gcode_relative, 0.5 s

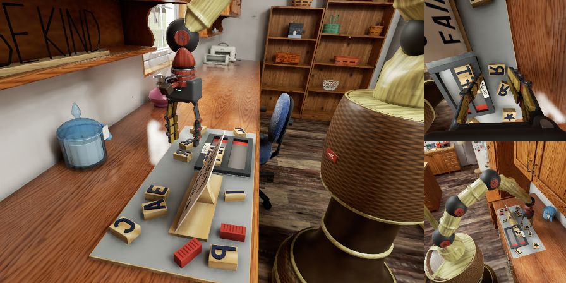R 690 15 82, -1 0 -100, 90 -44 -1, 64. Camera 656 652 396, -7 -89 -45, -100 6 4

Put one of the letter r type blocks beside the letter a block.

G91 G1 X2.4 Y0.8 Z-3.5
